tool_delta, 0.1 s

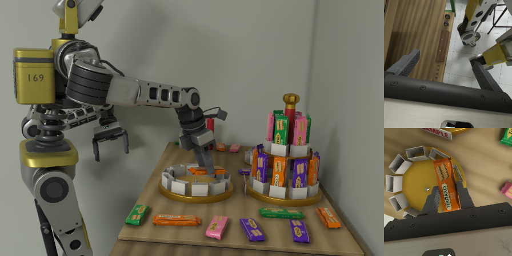R 54 341 1099, 31 93 18, 47 1 -88, 35. L -291 434 1520, 22 78 -59, -94 32 8, 110. Base. Camera 1292, 1 20 98, 100 -4 0

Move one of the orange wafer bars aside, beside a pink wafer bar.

R480553503489504526498 L500500500 B500500500
